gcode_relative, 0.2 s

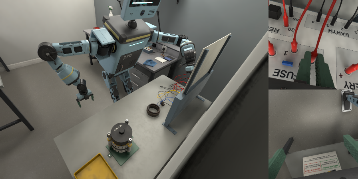R 31 -448 718, -1 2 -100, 0 100 2, 110. L 608 234 1002, 56 -2 -83, 1 100 -1, 10. Base. Camera 810 -716 1563, -50 56 -66, 70 71 9

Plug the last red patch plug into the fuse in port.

T2 G91 G1 X4.6 Y0.0 Z0.0 A0.0 B0.0 C0.0 S0.0
